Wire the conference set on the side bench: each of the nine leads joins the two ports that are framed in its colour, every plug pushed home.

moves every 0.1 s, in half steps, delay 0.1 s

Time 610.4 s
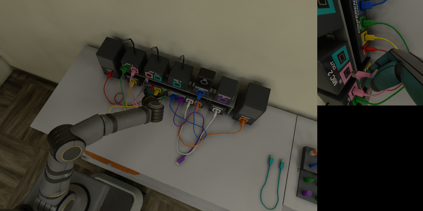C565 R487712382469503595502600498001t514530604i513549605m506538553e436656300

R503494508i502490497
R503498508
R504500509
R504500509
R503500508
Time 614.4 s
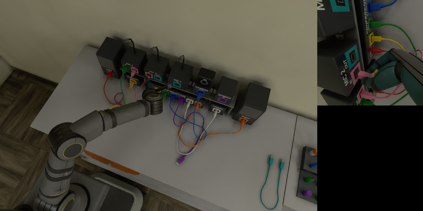C565 R489712387471506595506600496001t512531604i513550605m506538553e436658302

Rt500498500i500502500
Rt500498500i500502500
Rt501494500i500505500m500500501
Rt501492500i500506499m500500502
Ri500504500m500498506
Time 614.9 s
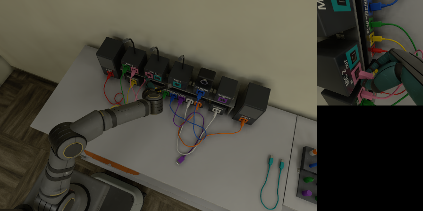C565 R489712388471506595506600496007t512526604i513555606m506538553e436658302

Rm500498506
Rm500499506
Rt500499501m499501504
Rm500500502
R500500497501500502500m500501501
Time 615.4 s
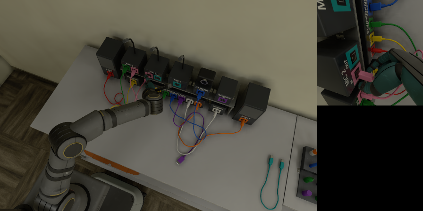C565 R489712387471506595506600496014t512521604i513558606m505536561e436658302

R500500493504498502500m500500501
R497502490504494502500
R498502487505492504500
R496502485504492505500
R495502486502492506500
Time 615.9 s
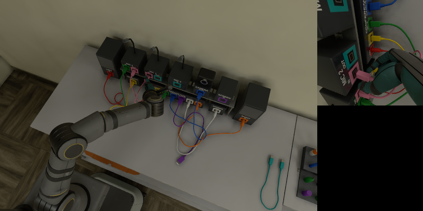C565 R488712386467503594504600498014t512520605i513558606m505536562e438658301

R495502486500492503500
R496502488499492498500
R498500491496494488500
R498496494492496479500
R499496498488498471500
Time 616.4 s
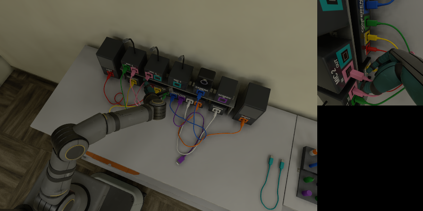C565 R487712383462504593506600498014t512520605i513558606m505536562e437657301

R499496498486500468500
R500494500486500468500e464486499
R498494501485500466500
R498494501486500465500
R498496501485500464500
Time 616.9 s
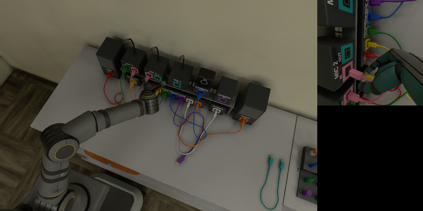C565 R487712383465523591531594487014t512520605i513558606m505536562e430654300

R498496501485500464500
R498494501484500465500
R498494501485500466500
R498496501486502465500
R498496501485500464500
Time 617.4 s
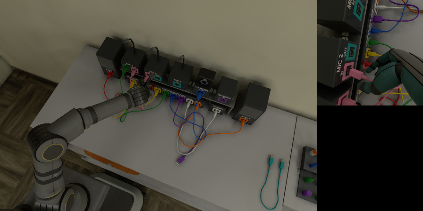C565 R487712382474542587555580477014t512520605i513558606m505536562e423651299

R498496501485500464500
R498496501485500464500
R497496502486502465500
R497496502486500465500
R497496502485500466500
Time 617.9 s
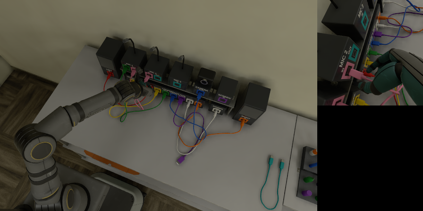C565 R487711383489557581575559469014t512520605i513558606m505536562e415651299

R498498501484500465500
R497498502485502464500
R497498502485500464500
R497498502485500464500
R498498501485500464500
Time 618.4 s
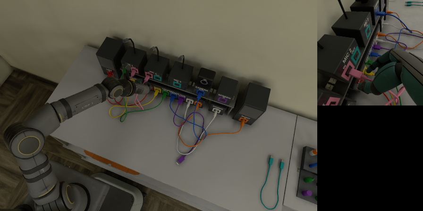C565 R487711383506567574588532464014t512520605i513558606m505536562e404655303

R497498502486500465500
R497498502486500465500
R497498502488500467500
R498498501490502477500
hold
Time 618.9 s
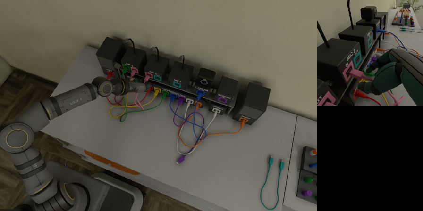C565 R486711383524570567593504462014t512520605i513558606m505536562e393663308

R502500499498500497500
Rt501503500i500497500
Rt501506499i501494499
Rt500502500i500498500
hold
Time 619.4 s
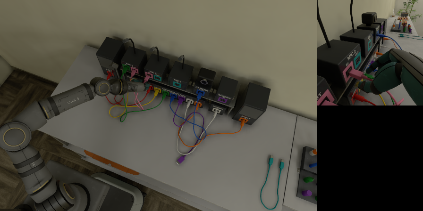C565 R486711383527571565593500462009t513524604i513555605m505536562e392664309

Ri499501500
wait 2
R503502500
R504504502t500504500i500498500
Rt500506500i500496500
Rt500506500i500495500
Rt500506500i500495500
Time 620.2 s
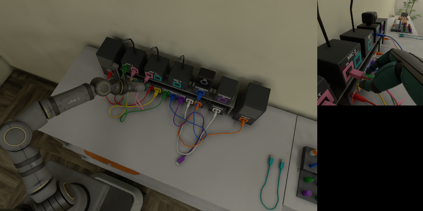C565 R487711383527571565593500462005t513527605i513553605m505536562e392664309

Rt500506500i501495500
Rt500506500i501495500
Ri501495500
Rt500500499i501494500
Rt501507498i501494498
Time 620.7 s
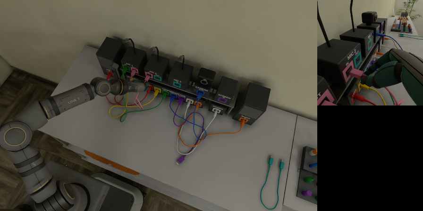C565 R487711383527571565592500462000t513532605i514548606m505536562e392664309

Rt501513496i502489496m500500498
Rt501519494i502485494m500500497
Ri502485494
Rm500500497
Rt502516494m500500497
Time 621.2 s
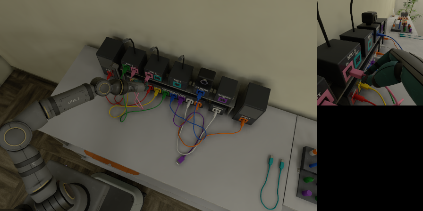C565 R487711383527571565592500462000t512534605i513548606m505536558e392664309

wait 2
R502500506i503484494m500500497
R500502510
R501502514
R500502517
R504500519m500501499
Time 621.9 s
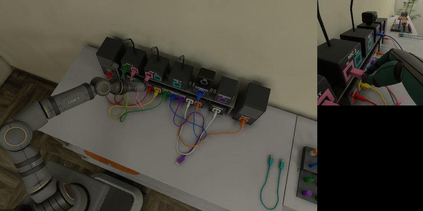C565 R486712384527571565592500462000t512535605i514548606m505536554e392665310

R506500521
R505502524
R505502524
hold
hold
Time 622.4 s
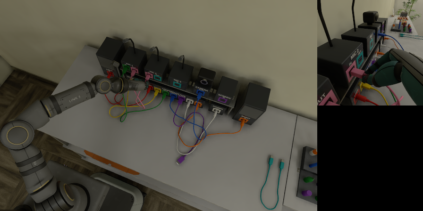C565 R487712385527571565592500461000t511536605i513548606m505537554e393666311

hold
R501500522
R501500524
R502500526
R500502527
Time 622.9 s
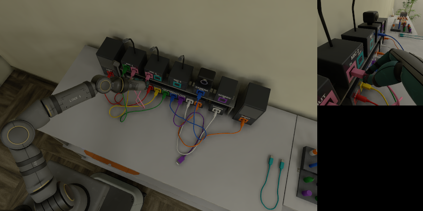C565 R487712385527571564592500461000t510536604i513549607m505537554e393666312

hold
R502500526m500501499
R502500519t503508497i502487495m500500501
R500500510t503497500i501497498m500500503
R500498503t503489500i500503499m500499505
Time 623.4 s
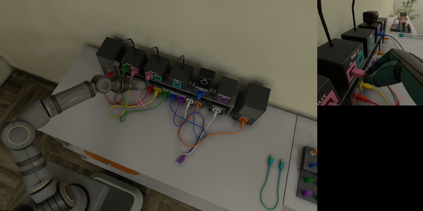C565 R487712385527571565592500461000t511536604i513550606m505538554e393666311

R499498496t502488500i500504499m500499507
R500498493t502488500i500504499
Rt500495500m500500504
R501498494t500499500
R501496494t500497500i500504500
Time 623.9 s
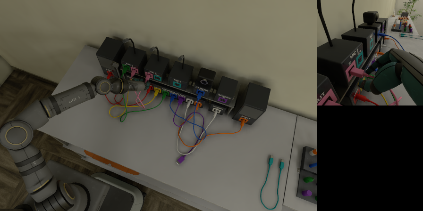C565 R487712384527571565593500462009t513524604i513554605m505537562e392665310

R501492494t500496500i500504500
R498486491
R494478485t500495500i500505500
R490470473
R484460455
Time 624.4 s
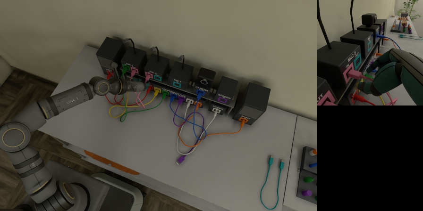C565 R485708381527571565593500462018t513519604i513561605m505537562e391662307

R477456440
R477462442
R482474453
R491486474
hold
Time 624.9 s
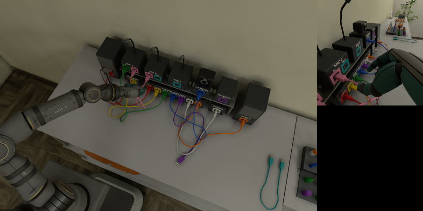C565 R481701370526571566593500462019t513517604i513562605m505537562e386657296

R500498497
hold
hold
B500499500
R503500500 B500494500
B500483500
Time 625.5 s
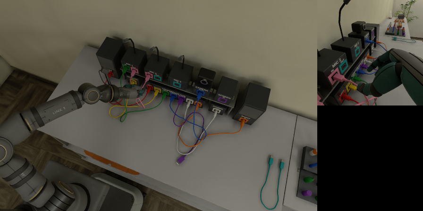C565 R481700370527571565593500462019t513517604i513562605m505537562e386657296

B500470500
B500458500
B500449500
B501442500
B501437500
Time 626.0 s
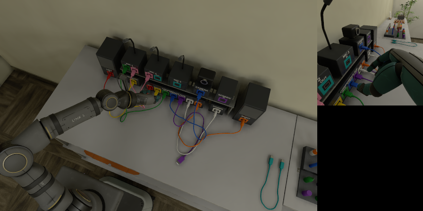C565 R503700361527571565593500462019t513517604i513562605m505537562e408657287

B501435500
B500435500
B500438500
B500442500
B500450500
